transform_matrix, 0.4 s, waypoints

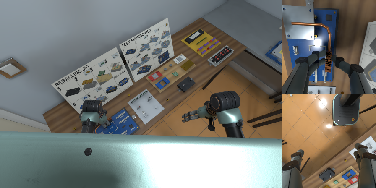R 302 -292 203, 0 0 -100, 0 100 0, 126, tips 0 -75 146, 12 74 147, -12 74 147. L 305 229 76, -3 2 -100, 77 64 -1, 10, tips 0 13 145, 12 -14 147, -12 -14 146. Base. Camera 113 1 872, 44 1 -90, 3 -100 0
right matrix: -1.000 0.000 -0.002 0.302 0.000 1.000 0.000 -0.292 0.002 0.000 -1.000 0.203; gripper: 0.126; thumb: 0.000 -0.075 0.146; index: 0.012 0.074 0.147; middle: -0.012 0.074 0.147
left matrix: -0.638 0.770 -0.026 0.305 0.769 0.638 0.019 0.229 0.031 -0.008 -0.999 0.076; gripper: 0.010; thumb: 0.000 0.013 0.145; index: 0.012 -0.014 0.147; middle: -0.012 -0.014 0.146
base: 0.000 0.000 0.000

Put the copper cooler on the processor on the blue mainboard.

right matrix: -1.000 0.000 -0.001 0.302 0.000 1.000 -0.001 -0.291 0.001 -0.001 -1.000 0.203
left matrix: -0.640 0.769 -0.013 0.306 0.768 0.640 0.017 0.229 0.021 0.000 -1.000 0.070; gripper: 0.000; thumb: 0.000 -0.005 0.136; index: 0.012 0.003 0.140; middle: -0.012 0.002 0.139
